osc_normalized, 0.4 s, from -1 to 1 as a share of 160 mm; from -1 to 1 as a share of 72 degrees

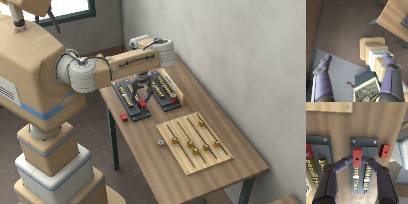R 375 -242 59, 0 0 -100, -87 49 0, 17, tips 0 -17 146, 0 17 146. L 346 299 276, 0 0 -100, 0 -100 0, 126, tips 0 75 146, 0 -74 147. Base. Camera -629 -1043 1239, 59 44 -68, 59 -81 0

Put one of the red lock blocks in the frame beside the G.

[-0.003, 0.001, -0.033, 0.000, 0.000, 0.000, 0.97, 0.000, 0.000, 0.000, 0.000, 0.000, 0.000, 0.000, 0.000, 0.000, 0.000, 0.000, 0.000, -1.00, 0.000, 0.000, 0.000, 0.000, 0.000, 0.000, 0.000, 0.000, 0.000]
